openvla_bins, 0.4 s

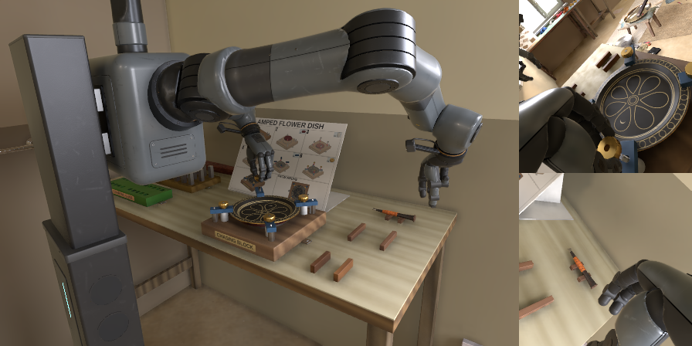R 424 59 854, 5 96 29, 24 -29 93, 44, tips 16 16 123, 26 77 124, 6 77 125, -13 40 66. L -1 8 1114, 4 95 30, -59 -22 78, 23, tips 17 -27 123, 25 -67 125, 6 -66 124, -14 -43 56. Base. Camera 469, -4 -95 -29

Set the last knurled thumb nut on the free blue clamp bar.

128 128 128 128 128 128 118 128 128 128 128 128 128 128 128 128 128 128 128 128 131 130 125 129 126 20 128 129 128 129 127 129 128 128 128 128 128 128 128 128 128
